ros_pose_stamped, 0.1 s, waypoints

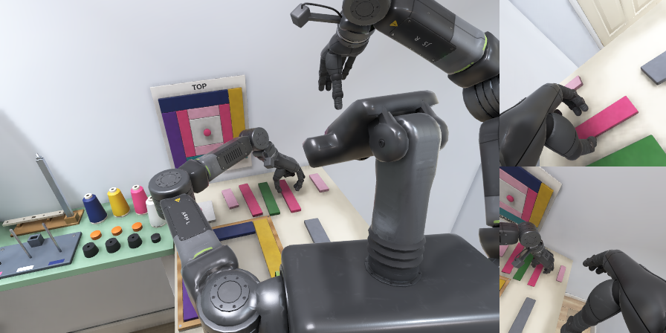R 437 -5 413, 0 0 -100, 100 0 0, 96, tips 15 -12 123, 21 106 124, 4 106 125, -13 107 122, -28 104 102. L 598 64 37, 0 0 -100, -19 98 0, 44, tips 15 -18 124, 23 -76 125, 7 -76 125, -10 -40 66, -21 -39 60. Base. Camera -176 178 640, 84 1 -55, -3 -100 -7
right_pose: {position: {x: 0.4366, y: -0.0051, z: 0.4129}, orientation: {x: 0.707, y: 0.707, z: -0.002, w: 0.001}}
right_gripper: {position: 0.0960}
right_thumb: {thumb_x: 0.0149, thumb_y: -0.0120, thumb_z: 0.1231}
right_index: {index_x: 0.0211, index_y: 0.1056, index_z: 0.1242}
right_middle: {middle_x: 0.0039, middle_y: 0.1063, middle_z: 0.1253}
right_ring: {ring_x: -0.0126, ring_y: 0.1067, ring_z: 0.1216}
right_little: {little_x: -0.0282, little_y: 0.1044, little_z: 0.1022}
left_pose: {position: {x: 0.5984, y: 0.0636, z: 0.0375}, orientation: {x: -0.093, y: 0.996, z: 0.001, w: 0.000}}
left_gripper: {position: 0.0436}
left_thumb: {thumb_x: 0.0146, thumb_y: -0.0177, thumb_z: 0.1240}
left_index: {index_x: 0.0233, index_y: -0.0763, index_z: 0.1255}
left_middle: {middle_x: 0.0065, middle_y: -0.0764, middle_z: 0.1254}
left_ring: {ring_x: -0.0096, ring_y: -0.0404, ring_z: 0.0656}
left_little: {little_x: -0.0215, little_y: -0.0393, little_z: 0.0597}
base: {forward: 0.0000, left: 0.0000, turn_left: 0.000}

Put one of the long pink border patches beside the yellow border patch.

right_pose: {position: {x: 0.4374, y: -0.0051, z: 0.4124}, orientation: {x: 0.707, y: 0.707, z: -0.001, w: 0.000}}
left_pose: {position: {x: 0.5984, y: 0.0636, z: 0.0155}, orientation: {x: -0.088, y: 0.996, z: -0.001, w: 0.001}}
left_gripper: {position: 0.0438}
left_thumb: {thumb_x: 0.0142, thumb_y: -0.0174, thumb_z: 0.1244}
left_index: {index_x: 0.0233, index_y: -0.0765, index_z: 0.1255}
left_middle: {middle_x: 0.0065, middle_y: -0.0767, middle_z: 0.1249}
left_ring: {ring_x: -0.0096, ring_y: -0.0408, ring_z: 0.0647}
left_little: {little_x: -0.0212, little_y: -0.0397, little_z: 0.0588}
base: {forward: -0.0007, left: -0.0002, turn_left: 0.000}
